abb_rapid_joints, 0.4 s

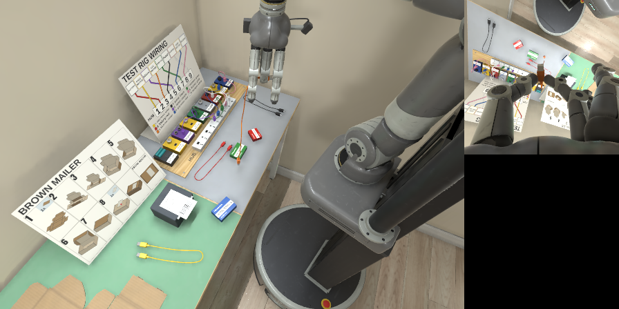R joints 24 -15 26 112 -23 97 -155, 404 52 1286, 0 1 -100, -58 82 1, 10, tips 0 -19 176, 30 101 173, 0 14 178, -30 100 174. Torso joints 814. Base. Camera 64 595 1777, 37 -44 -82, -76 -65 0
MoveAbsJ [24.2,-14.8,26.2,112.1,-22.5,97.4,-154.6], vmax, fine, tool0;
g_MoveTo 10.2;
Set_thumb [0.0,-19.2,176.0];
Set_index [30.3,101.0,173.1];
Set_middle [0.0,14.3,178.1];
Set_ring [-30.3,100.0,173.9];
Set_torso [814.4];
Set_base [0.0,0.0,0.0];

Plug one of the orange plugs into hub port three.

MoveAbsJ [25.7,-12.9,16.8,109.3,-26.5,100.0,-162.0], vmax, fine, tool0;
g_MoveTo 0.0;
Set_thumb [0.0,-13.3,174.1];
Set_index [30.3,100.9,173.1];
Set_middle [0.0,6.5,175.3];
Set_ring [-30.3,100.5,173.7];
